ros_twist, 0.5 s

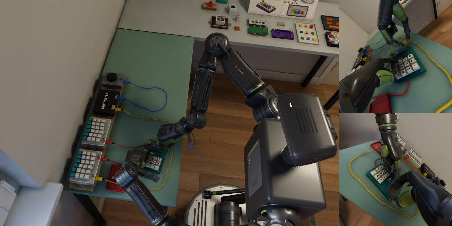R 411 -148 54, 2 1 -100, 99 12 2, 20, tips 15 29 125, 24 65 125, 6 64 126, -10 41 66, -21 39 59. L 509 -64 12, -1 -10 -99, 6 99 -10, 0, tips 33 -78 94, 29 -110 121, 6 -40 64, -10 -38 59, -22 -38 55. Base. Camera 379 390 1140, 3 -55 -84, -99 -12 4

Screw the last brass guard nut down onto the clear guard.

right_twist: {linear: {x: 0.001, y: -0.002, z: 0.004}, angular: {x: 0.05, y: -0.02, z: 1.30}}
right_gripper: {position: 0.020}
right_thumb: {thumb_x: 0.000, thumb_y: 0.000, thumb_z: 0.000}
right_index: {index_x: 0.000, index_y: 0.000, index_z: 0.000}
right_middle: {middle_x: 0.000, middle_y: 0.000, middle_z: 0.000}
right_ring: {ring_x: 0.000, ring_y: 0.000, ring_z: 0.000}
right_little: {little_x: 0.000, little_y: 0.000, little_z: 0.000}
left_twist: {linear: {x: 0.000, y: -0.001, z: 0.000}, angular: {x: 0.00, y: 0.00, z: 0.00}}
left_gripper: {position: 0.000}
left_thumb: {thumb_x: 0.000, thumb_y: 0.000, thumb_z: 0.000}
left_index: {index_x: 0.000, index_y: 0.000, index_z: 0.000}
left_middle: {middle_x: 0.000, middle_y: 0.000, middle_z: 0.000}
left_ring: {ring_x: 0.000, ring_y: 0.000, ring_z: 0.000}
left_little: {little_x: 0.000, little_y: 0.000, little_z: 0.000}
cmd_vel: {linear: {x: 0.000, y: 0.000}, angular: {z: 0.000}}
